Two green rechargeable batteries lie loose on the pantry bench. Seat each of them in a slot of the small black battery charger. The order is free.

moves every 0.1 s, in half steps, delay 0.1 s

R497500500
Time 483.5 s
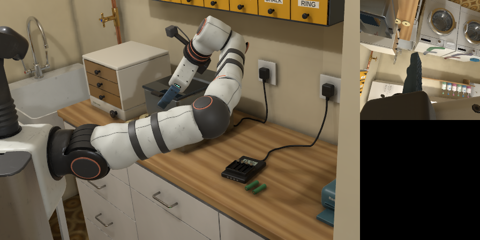C525 R486614563453570554459537417096e504603474

R497506500
R497518500e502522501
R497534500e502538501
R498546499e502550501
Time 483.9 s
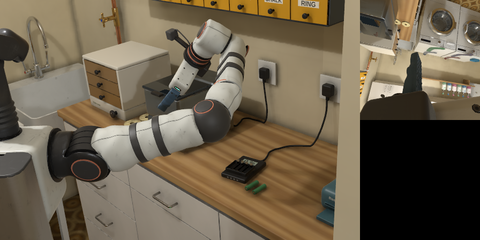C525 R486618563453570554459537416096e504608474

R498546499e502552501
R497538500e500540500
R497524500e497520497
hold
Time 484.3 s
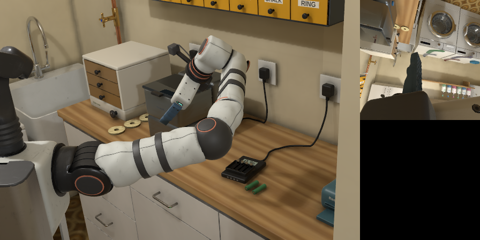C525 R487627563452570554459537416096e504616474

hold
hold
hold
hold
R511520496495494493460
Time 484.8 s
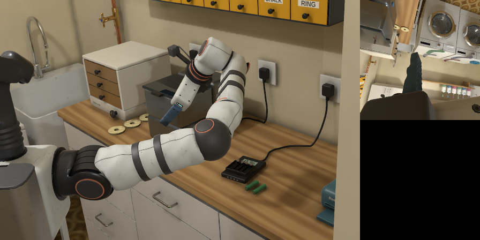C525 R487627563453570554459537416096e504616474

R526540493487486487460
R539552493484482482460
R545560492483480476460
R546564494483480473466
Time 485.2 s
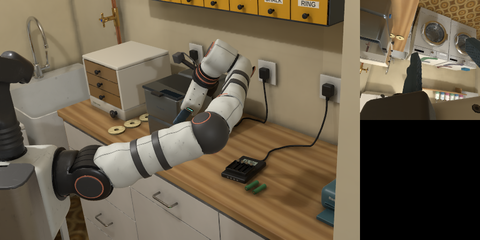C525 R493636562455579542472532410046e502610477

R547564492483478473500
R546562491486478473500
R545560492487478472500
R545560492490478471500
